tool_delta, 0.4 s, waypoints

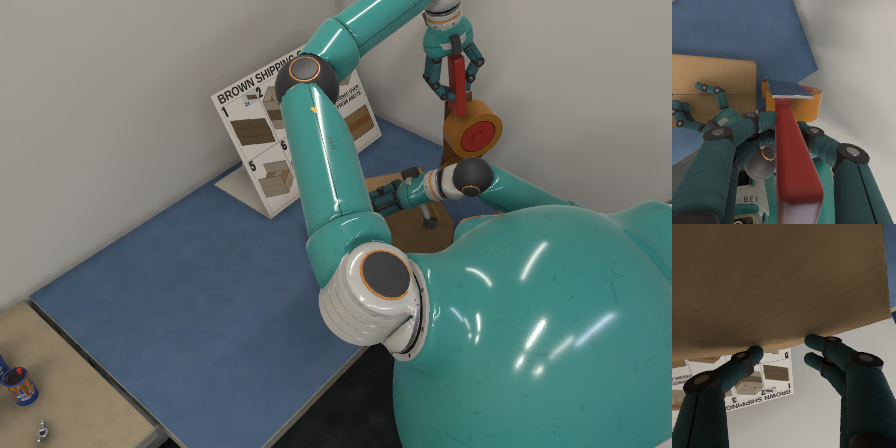R 66 844 955, -78 54 32, -46 -15 -87, 45, tips 0 -32 145, 12 30 146, -12 30 147. L 224 612 1015, 28 96 11, 92 -29 27, 16, tips 0 18 145, 12 -15 146, -12 -15 146. Base. Camera 1786, 0 69 73, 100 0 0

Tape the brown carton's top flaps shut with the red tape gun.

R509498507499503501504t500497501i500502501m500500500 L493520515506500500485t500474487i500519492m500519492 B500500500
